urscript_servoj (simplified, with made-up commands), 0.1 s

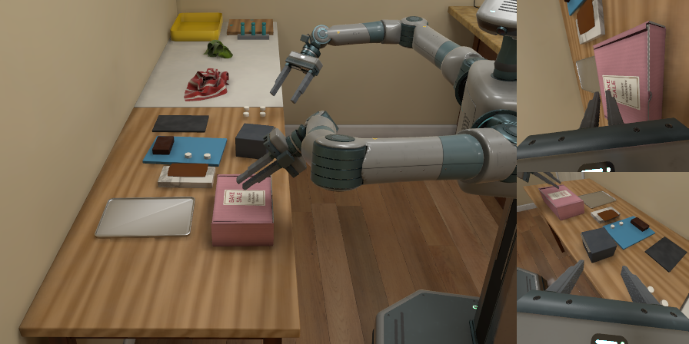R joints 100 70 -101 91 -52 52 -50, 681 -389 970, 41 62 -67, 84 -55 0, 90. L joints 101 35 -107 121 -140 87 16, 698 179 946, 76 17 -62, -61 -13 -78, 14. Torso joints 616. Base. Camera 405 1389 1708, 18 -84 -51, -98 -20 -1
right: servoj([1.7447, 1.2277, -1.7670, 1.5817, -0.9087, 0.9003, -0.8686])
right: rq_move(76)
left: servoj([1.7575, 0.6071, -1.8751, 2.1171, -2.4355, 1.5199, 0.2710])
left: rq_move(226)
set_torso([0.616])
set_base([0.000, 0.000, 0.0000])

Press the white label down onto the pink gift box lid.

left: servoj([1.7331, 0.6075, -1.8858, 2.0050, -2.4625, 1.4263, 0.2131])
set_base([0.000, 0.000, 0.0001])
